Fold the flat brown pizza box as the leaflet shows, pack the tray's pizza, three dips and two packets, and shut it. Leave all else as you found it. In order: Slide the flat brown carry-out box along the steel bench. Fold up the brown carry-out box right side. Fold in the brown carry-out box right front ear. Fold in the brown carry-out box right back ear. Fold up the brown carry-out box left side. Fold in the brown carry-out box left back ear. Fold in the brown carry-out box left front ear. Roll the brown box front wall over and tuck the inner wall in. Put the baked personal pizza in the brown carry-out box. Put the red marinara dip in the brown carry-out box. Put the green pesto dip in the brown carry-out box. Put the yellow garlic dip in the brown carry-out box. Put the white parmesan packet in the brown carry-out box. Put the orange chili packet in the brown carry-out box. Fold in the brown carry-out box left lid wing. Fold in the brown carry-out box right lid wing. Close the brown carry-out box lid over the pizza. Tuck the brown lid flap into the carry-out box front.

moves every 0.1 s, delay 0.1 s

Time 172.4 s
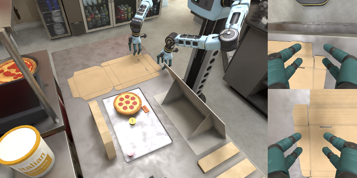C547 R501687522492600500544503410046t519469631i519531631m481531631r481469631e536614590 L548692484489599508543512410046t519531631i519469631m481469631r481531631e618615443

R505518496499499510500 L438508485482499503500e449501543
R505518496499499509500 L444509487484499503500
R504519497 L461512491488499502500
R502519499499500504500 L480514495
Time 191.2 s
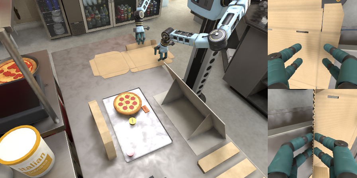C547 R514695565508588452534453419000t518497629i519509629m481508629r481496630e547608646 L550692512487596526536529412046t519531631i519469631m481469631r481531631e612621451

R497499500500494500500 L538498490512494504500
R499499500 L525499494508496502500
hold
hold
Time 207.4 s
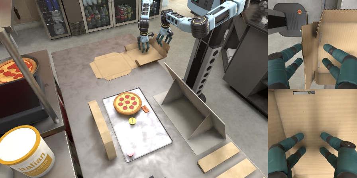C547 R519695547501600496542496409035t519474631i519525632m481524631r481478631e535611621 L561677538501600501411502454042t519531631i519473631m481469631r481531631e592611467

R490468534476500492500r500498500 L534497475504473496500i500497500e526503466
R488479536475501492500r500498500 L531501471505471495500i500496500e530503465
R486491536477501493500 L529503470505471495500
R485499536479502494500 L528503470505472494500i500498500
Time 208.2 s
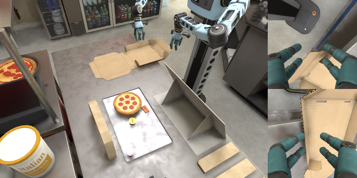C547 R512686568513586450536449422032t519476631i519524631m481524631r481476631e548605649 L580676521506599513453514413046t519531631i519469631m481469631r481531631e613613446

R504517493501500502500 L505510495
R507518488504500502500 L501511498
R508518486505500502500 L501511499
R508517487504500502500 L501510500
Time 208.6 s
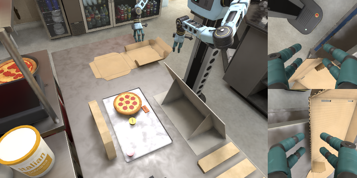C547 R512691566512586450536450422032t519476631i519524631m481524631r481476631e547608647 L581680519507599514458516411046t519531631i519469631m481469631r481531631e615615445

R506512491503500502500 L502508500
hold
hold
hold
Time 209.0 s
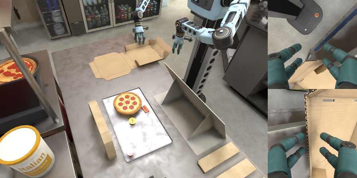C547 R513695564511588453537453420032t519476631i519524631m481524631r481476631e546610644 L582682519507599514458516411046t519531631i519469631m481469631r481531631e615615445

hold
hold
hold
L502499499
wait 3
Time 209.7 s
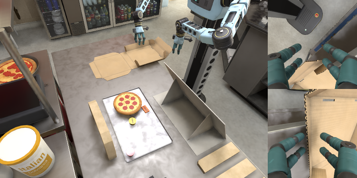C547 R513695564510588453537453420032t519476631i519524631m481524631r481476631e546610644 L582682519507599514458516411046t519531631i519469631m481469631r481531631e615615445

R499500500t500505500i500495500m500496500r500505500 L500503501t500507500i500494500m500494500r500506500
R497500501 L498507502t500518500i500482500m500482500r500518500
R495499501t500505500i500495500r500505500 L496509502500499500500t500520500i500480500m500480500r500520500
R495499501500499500500t500505500i500495500m500496500r500505500 L495510503
R496499500t500505500i500495500m500496500r500505500 L497510502
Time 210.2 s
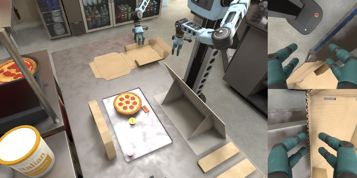C547 R512695564511588453537453420023t519480631i519520631m481521631r481480631e546610644 L581684519507599514458516411072t519545631i519457631m481457631r481544632e614616446

Rt500505500i500495500r500505500 L499511501t500502500
Rt500505500i500495500m500496500r500505500 L501511500
Rt500505500i500495500m500496500r500505500 L501511500
Rt500505500i500495500r500505500 L501510500
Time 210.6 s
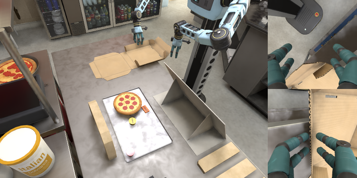C547 R511695564511588453538453420012t519486631i519515631m481517631r481485631e545610644 L580687520507599514459516410087t519552631i519449631m481449631r481551631e614618447

Rt500505500i500495500m500496500r500505500 L499509499499499501500
Rt500505500i500495500m500496500r500505500 L495507497498498501500
Rt500505500i500495500r500505500 L490505495497497502500
Rt500501500i500497500m500496501r500505500 L485502493499497501500
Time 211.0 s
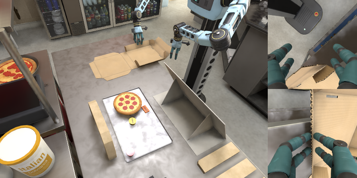C547 R511695564511588453538453420001t519492631i519509631m481513631r481491631e545610644 L579690520506599513460515410087t519552631i519449631m481449631r481551631e614619448

Ri500500499m500496501r500501500 L482500492502496500500
R502500500501500501500t500499499m500496500r500500499 L480497491507495498500
R502500499502500501500m500495500 L479495491511495496500
R503499498505500502500t500507497i500489496m500491496r500511495 L479494494513494496500
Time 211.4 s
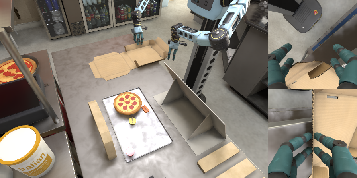C547 R511695564511588454538453420002t519492631i519510631m481509631r481491632e545610643 L573691517507598517464518408087t519552631i519449631m481448631r481551631e613619448

R504499495508500504500t500519490i500471484m500474484r500530483 L480494499512494497500
R505499493513500507500t500529481i500460468m500462468r500542466e490495488 L483496507509494498500
R506498492518500509500t500530478i500457462m500460463r500544460 L487498513506494498500m500501501
R506498490521500511500t500529479r500543461 L489498517504493499500
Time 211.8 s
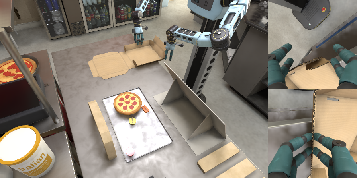C547 R512695563506593463540464416000t519495630i519507630m481506630r481493631e543609641 L566689518510595529471531409087t519552631i519449631m481448631r481553631e613619449

R507498490522500512500 L490499518503493500500
R506499489522500512500 L490498518503493500500r500497500
R506499490520500511500t500528480r500543461 L490498517503492500500m500501500
R505499493515500508500 L490498513505487500500r500495501e496502505
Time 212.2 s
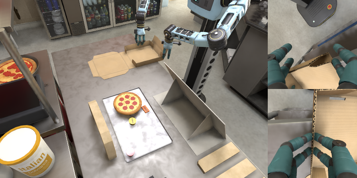C547 R513695561495599487542490410000t519495629i519507630m481505630r481493631e538609632 L563689524508594533479534409087t519552631i519449631m481448631r481555630e610621452

L490498508506482500500m500501500
R503500497 L491498505507478500500r500493501
L491498504507477501500r500492502
L491498504506476501500r500490502
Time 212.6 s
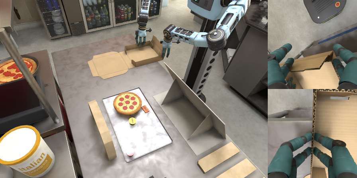C547 R513695560490599497542502409000t519495630i519507630m481505630r481493631e537609629 L560688526501592539498539408087t519552631i519449631m481449631r481556630e612622451

L491499504503476501500r500489502
L491500504500477500500r500488502
L490502504496477499500r500487502
L490503505492479497500m500499499r500486502
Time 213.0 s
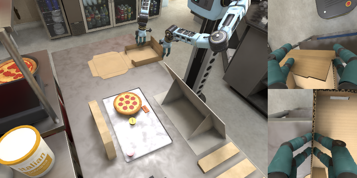C547 R513695560490599498542502409000t519495630i519507630m481505630r481493631e537609629 L556688527490591540523541412087t519552631i519449631m481450632r481557630e614624451

R503500498 L490505505489480496500r500485502
R499500496500498500500 L487506504488484494500r500484502
R493500493 L483506501488487493500m500499500r500483502
R483499488499497500500 L475505496492490493500r500482502
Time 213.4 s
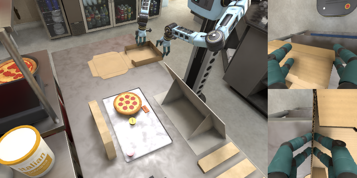C547 R512695560490599498543502410000t519495630i519507630m481505630r481493631e537609628 L553689528487596527543529415087t519552631i519449631m481449630r481556630e608624457

R473499483499496500500 L469503491496493494500m500499501r500481502
R467498479499495500500 L465502488499495494500r500480502
R467498479 L466501487501497493500m500499501
R477498483499497501500 L474502489501498490500r500479502
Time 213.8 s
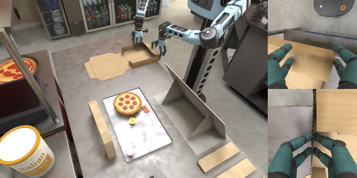C547 R504695556491600497545502411000t519495630i519507630m481505630r481493631e535610623 L545690526492597521552522417087t519552631i519449631m481448630r481555630e604624461

R485498489498498501500 L483502493501500486500m500501501r500479502
R495498495 L491503496501501482500m500503501r500480502
R500498498497499500500 L495503498502502481500r500480501
L498502500501501486500m500506502
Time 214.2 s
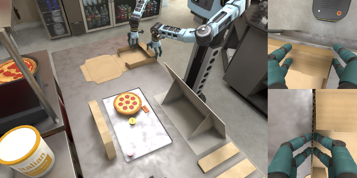C547 R497694553491600496548501412000t519495630i519507630m481505630r481493631e534611618 L538690523508597523556515418087t519552631i519449631m481444630r481552631e596622470

L499502500500501492500m500507502r500481501
Lm500508502
Lm500509502
Lm500510502r500482501
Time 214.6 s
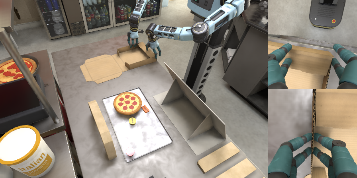C547 R497694553491599495548500412000t519495630i519507630m481505630r481493631e535611619 L538690522517596524556511418087t519552631i519449631m481444630r481551631e595621473

Lm500511502
R502498498499500500500t500516491i500475485m500477485r500526484 Lm500512502
R500498499499501500500t500499500i500499500m500499500r500499500 Lm500513502
R499497499499502500500t500498500i500502500m500502500r500498500
R497497500499503500500t500496500i500504500m500504500r500496500 Lm500514502
R497487501498502499500t500491500i500511500m500511500r500490499 Lm500515502r500483500
